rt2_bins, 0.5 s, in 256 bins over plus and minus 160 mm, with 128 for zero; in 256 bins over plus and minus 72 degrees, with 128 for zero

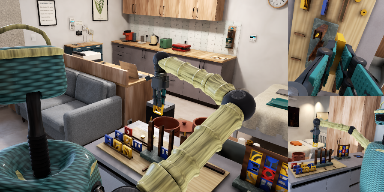R 790 -238 320, 1 0 -100, 82 -57 1, 11. Base. Camera -429 -320 821, 93 12 -36, 15 -99 4

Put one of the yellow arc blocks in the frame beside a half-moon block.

0 87 127 112 128 128 129 255 128 128 128
